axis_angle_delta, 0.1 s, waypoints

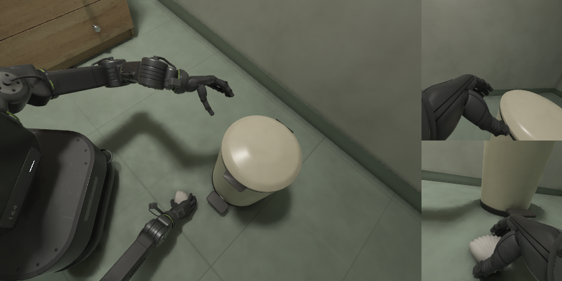R 507 38 15, -8 55 -83, 95 30 11, 71, tips 14 -3 105, 17 80 106, 3 82 105, -10 84 101, -23 82 89. L 621 250 429, 66 -48 -57, -66 -73 -15, 70, tips 12 2 105, 18 -80 106, 3 -80 106, -11 -81 102, -23 -82 89. Camera 558 -106 925, 7 42 -90, 100 2 8

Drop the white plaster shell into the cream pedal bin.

right position: 0.0 0.0 -0.2; rotation: -0.10 0.75 -0.65 0.1; gripper: 5.7; thumb: -0.2 1.3 0.1; index: 0.0 -0.3 0.0; middle: 0.0 -0.1 0.0; ring: -0.1 -0.6 0.1; little: 0.0 -0.2 0.1
left position: 0.1 0.0 -0.1; gripper: 7.0; thumb: 0.0 0.0 0.0; index: 0.0 0.0 0.0; middle: 0.0 0.0 0.0; ring: 0.0 0.0 0.0; little: 0.0 0.1 0.1
